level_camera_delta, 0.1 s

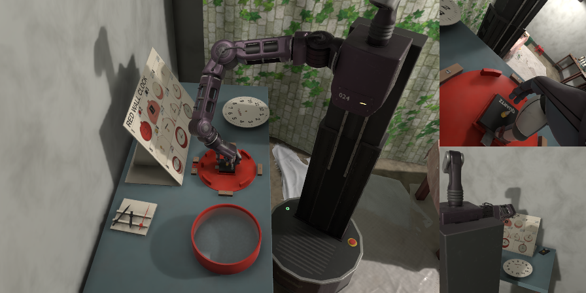R 38 1047 945, 0 100 1, 100 0 -7, 51, tips 13 8 105, 19 71 106, 5 71 107, -8 34 55, -18 33 50. Base. Camera 1092, 1 72 70, 100 -1 0

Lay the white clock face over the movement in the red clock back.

R502475500500501500492t500505500i500495500m500496499r500500500l500500500 B500500500
